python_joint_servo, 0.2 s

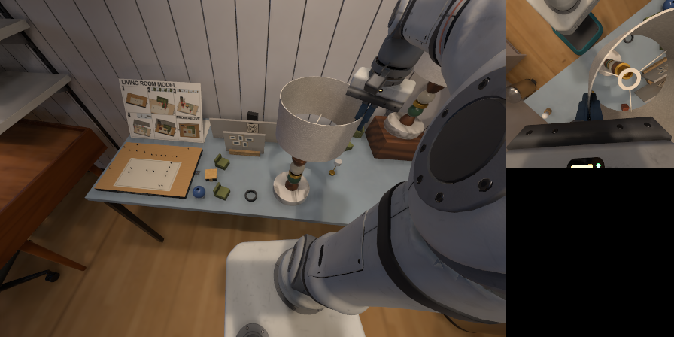R joints 26 -11 113 -1 77 15, 359 -145 435, 1 -1 -100, 64 77 -1, 2. Torso joints 509. Base. Camera -3 146 752, 60 -3 -80, -6 -100 0
arm.servo_j([0.446, -0.194, 1.976, -0.009, 1.349, 0.254])
arm.gripper.move(0.002)
torso.move(0.509)
base.move(0.000, 0.000, 0.000)

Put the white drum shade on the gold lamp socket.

arm.servo_j([0.431, -0.193, 2.019, 0.005, 1.307, 0.225])
arm.gripper.move(0.000)
